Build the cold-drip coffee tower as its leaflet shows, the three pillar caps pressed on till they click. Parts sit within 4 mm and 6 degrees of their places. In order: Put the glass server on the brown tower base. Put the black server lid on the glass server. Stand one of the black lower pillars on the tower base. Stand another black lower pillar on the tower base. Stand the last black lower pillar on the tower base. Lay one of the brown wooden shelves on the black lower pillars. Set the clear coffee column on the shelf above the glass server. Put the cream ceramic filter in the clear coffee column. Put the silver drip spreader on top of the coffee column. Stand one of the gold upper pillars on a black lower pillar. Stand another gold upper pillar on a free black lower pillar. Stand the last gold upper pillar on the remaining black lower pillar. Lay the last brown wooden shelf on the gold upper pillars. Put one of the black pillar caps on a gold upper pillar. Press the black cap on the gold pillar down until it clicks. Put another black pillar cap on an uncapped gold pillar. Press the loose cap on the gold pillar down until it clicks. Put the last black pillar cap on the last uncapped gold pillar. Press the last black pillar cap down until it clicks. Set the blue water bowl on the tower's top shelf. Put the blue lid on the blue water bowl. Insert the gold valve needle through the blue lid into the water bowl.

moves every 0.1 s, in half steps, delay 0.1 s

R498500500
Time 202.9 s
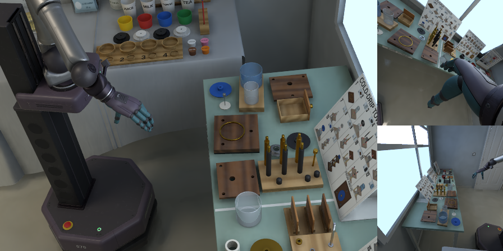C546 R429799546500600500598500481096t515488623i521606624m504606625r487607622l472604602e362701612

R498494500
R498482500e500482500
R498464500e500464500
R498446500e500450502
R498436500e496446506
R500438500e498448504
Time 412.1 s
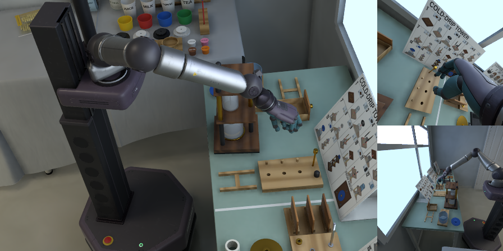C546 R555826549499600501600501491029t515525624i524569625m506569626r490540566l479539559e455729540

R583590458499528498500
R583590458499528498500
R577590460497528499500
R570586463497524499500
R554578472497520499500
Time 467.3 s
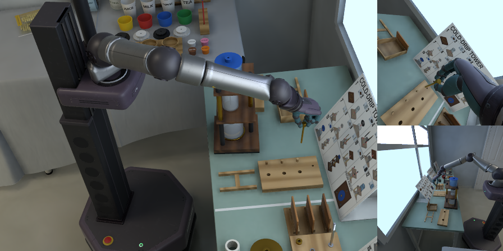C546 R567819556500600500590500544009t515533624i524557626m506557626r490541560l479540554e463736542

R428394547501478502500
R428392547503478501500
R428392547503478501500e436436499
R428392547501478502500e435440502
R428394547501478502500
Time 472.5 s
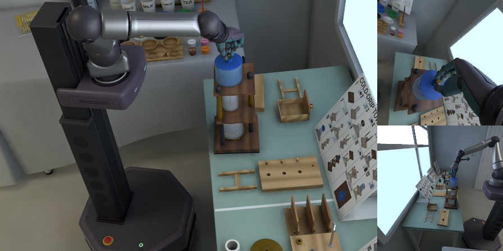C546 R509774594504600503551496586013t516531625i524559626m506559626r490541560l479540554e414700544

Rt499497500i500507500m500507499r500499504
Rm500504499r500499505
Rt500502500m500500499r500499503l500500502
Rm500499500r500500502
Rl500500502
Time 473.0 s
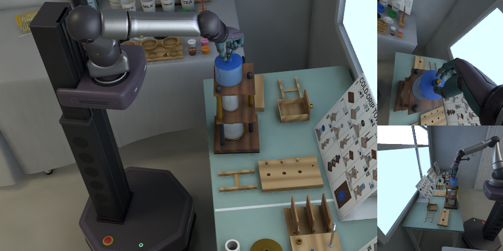C546 R509774594504600502551496586024t515527625i524566626m506567625r490540565l478540557e414700544

Ri500499500r500500501
hold
Rl501499501
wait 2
R497476499t500498500i500502500m500502500
R494452496t500495500i500505500m500505500
R487424481t500483500i500517500m500516500
R477408466t500482500i500518500m500518500
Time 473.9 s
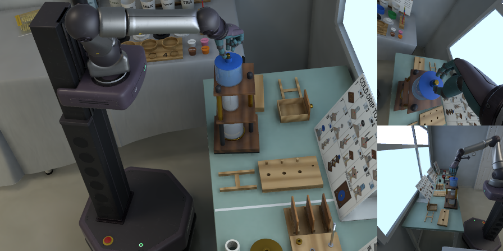C546 R508768593504600502551496586035t515522625i524572626m506572625r490540566l479539559e411698546

R468406452
R463414443
R467434448
R473452459
R483472476
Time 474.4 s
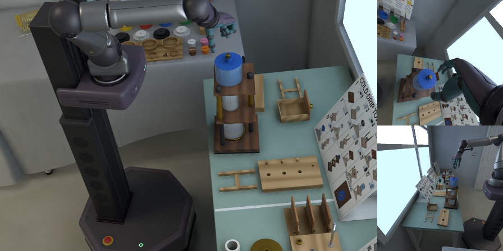C546 R502752583505600502551495586062t515508625i524585626m506586625r490540566l479539559e402697547

hold
hold
hold
hold
hold
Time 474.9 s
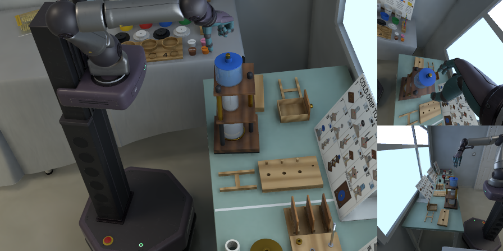C546 R501750581504600503551496586063t515508625i524585626m506586625r490540566l479539559e400697547

hold
hold
hold
hold
hold
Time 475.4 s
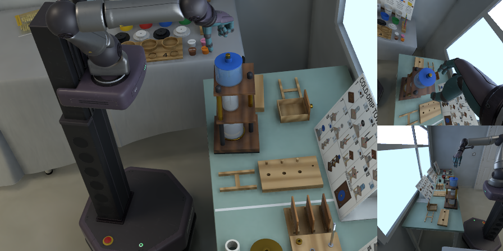C546 R501750581504600502551496586063t515508625i524585626m506586625r490540566l479539559e400697547

done
